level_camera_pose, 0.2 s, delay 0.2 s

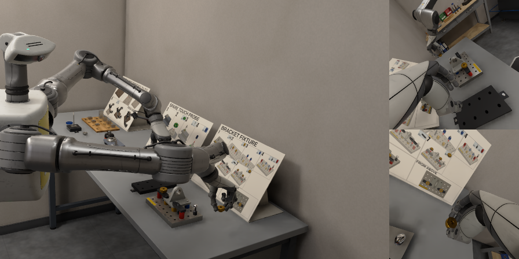R 153 729 1350, 2 100 0, 93 -1 37, 23, tips 15 31 134, 26 70 135, 7 69 135, -11 44 63. L -109 661 1648, 0 100 0, -56 0 83, 36, tips 14 -25 134, 26 -76 135, 7 -77 135, -11 -43 71. Base. Camera 815, 2 31 95, 100 -7 0
R538682588502600500593499537023t500500500i500500500m500500500r500500500 L473665662500600500444500583036t500500500i500500500m500500500r500500500 B500500500

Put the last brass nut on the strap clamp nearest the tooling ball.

R514677594500600500582500557008t501510498i499494499m500496499r500502497 L473665662500600500444500583035t500500499
